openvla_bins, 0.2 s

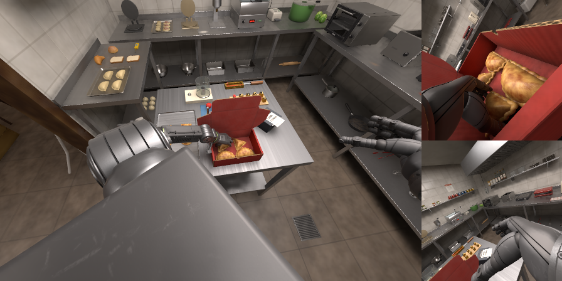R 307 -21 286, -41 -41 82, 88 -41 24, 81, tips 13 -10 103, 18 89 104, 3 90 105, -11 90 102, -24 88 86. L 71 29 817, 0 34 94, -99 12 -4, 62, tips 11 -4 105, 18 -84 106, 4 -73 106, -10 -75 102, -23 -76 91. Base. Head 50 56. Camera 712, 0 -56 -83

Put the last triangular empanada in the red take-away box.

128 128 128 128 128 128 255 128 128 128 128 128 128 128 128 128 128 128 128 128 128 128 128 128 128 128 128 128 148 128 128 128 128 128 128 128 128 128 128 128 128 128 128 128 128 128 128 128 128
